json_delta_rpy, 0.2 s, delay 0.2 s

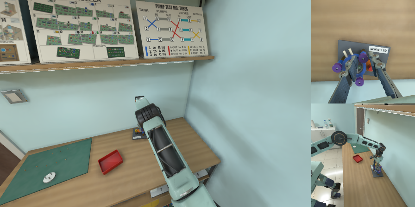R 670 204 883, 0 0 -100, -47 88 0, 32. Base. Camera 10 130 1536, 85 -5 -52, -6 -100 0

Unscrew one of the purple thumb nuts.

{"arm": {"position": {"x": 0.0, "y": 0.3, "z": 0.1}, "grip": 0.00}}
